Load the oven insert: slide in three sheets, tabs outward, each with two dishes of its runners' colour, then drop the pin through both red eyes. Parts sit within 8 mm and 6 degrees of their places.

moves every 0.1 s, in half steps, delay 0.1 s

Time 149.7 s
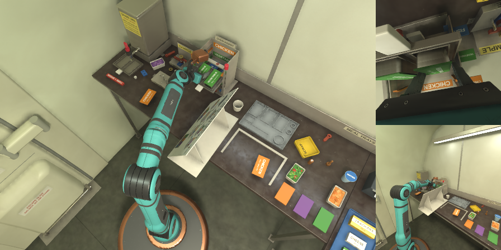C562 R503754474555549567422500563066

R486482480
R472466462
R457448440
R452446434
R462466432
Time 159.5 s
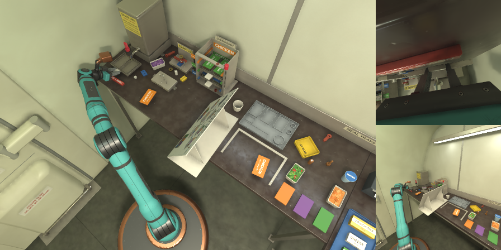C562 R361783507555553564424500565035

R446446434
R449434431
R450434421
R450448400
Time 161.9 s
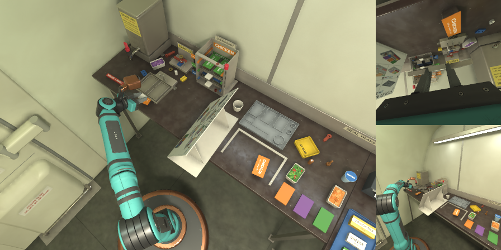C562 R425744425554554565423500564035

R658460463501500499500
R661464484
R660470506
R654474532501500499500
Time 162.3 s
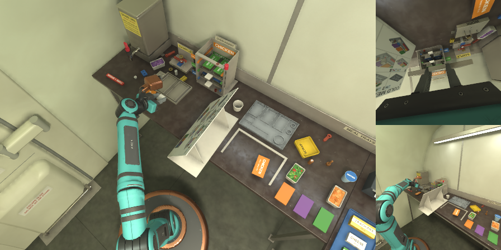C562 R452738420554554565423500564035

R645480551
R624486562503498497500
R600490562
R571494552
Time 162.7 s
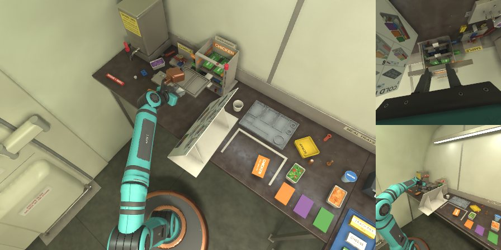C562 R475735428553554565422500563035

R548494540
R525496523
R510496509
hold
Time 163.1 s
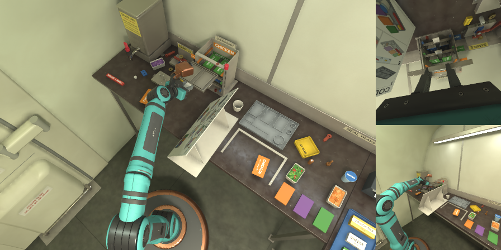C562 R483735434554553566422500563035

hold
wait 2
R509510511
R518522522
R529532534
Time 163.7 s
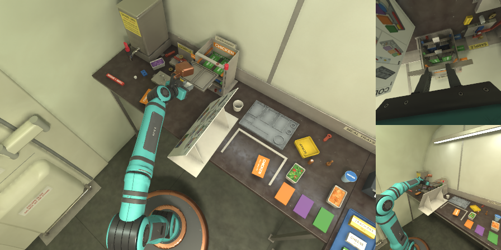C562 R484735435554553566422500563035

R532530539
R534520540
R534510540
R536502540
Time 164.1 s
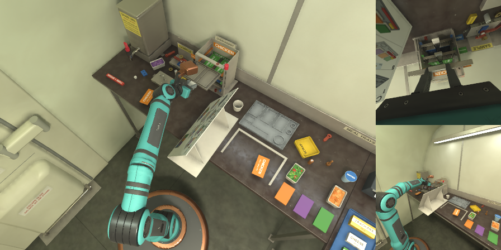C562 R489741441554553566422500563035

R535500539
R532500536
R526504531
R518508522
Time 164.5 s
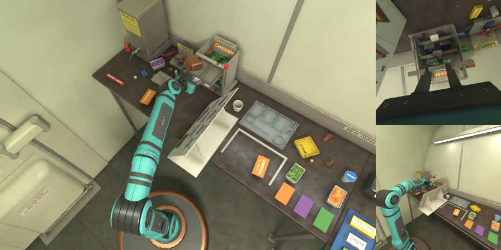C562 R494741448554553566422500563035

R511514512
R507518507
R504522504
hold
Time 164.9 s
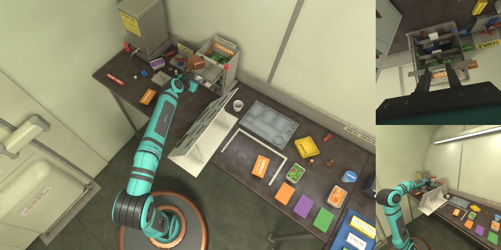C562 R497743451554551567422500563036

R501512501497500503517
hold
hold
hold
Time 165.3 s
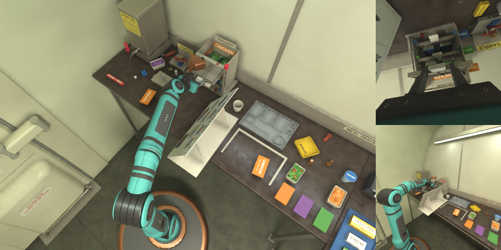C562 R498746452554552566422500563053

hold
hold
R491478486
R480460477
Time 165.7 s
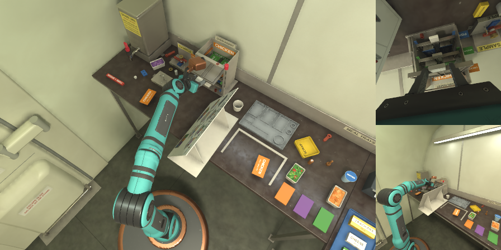C562 R497746452553553566422500563053

R461456471
R442474475499498501500
R413504484497494500500
R387526488496492502527
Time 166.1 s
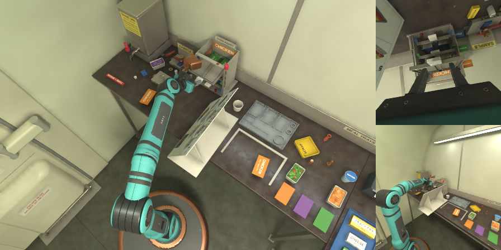C562 R491741448553553566422500562053

R366542491496490502500
R356548493497490503500
R352550492497490503500
R351550494497488503500
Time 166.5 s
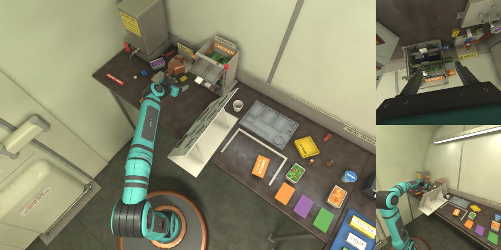C562 R469747447549555568419501558080

R351550494496488504500
R351550494496488504500
R349552492496490504500
R352552492495490503500
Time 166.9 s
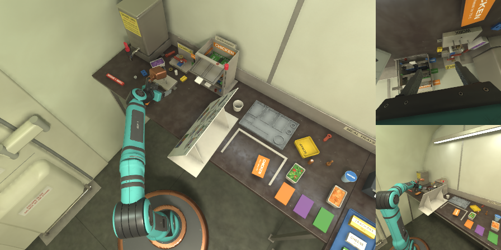C562 R444756446544557570415500553080

R362548493495490503500
R376542495497490503500
R406532494497492503500
R435520496
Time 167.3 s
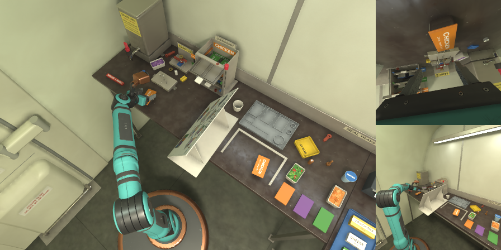C562 R421764445540559571413501549080

R464510495499496501500
hold
hold
hold
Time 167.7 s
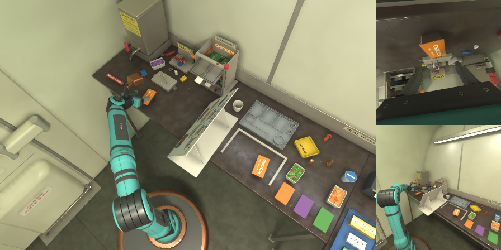C562 R415767445538559571412500547080

hold
R504514504
R509532511
R511552515500498500500
R512560516
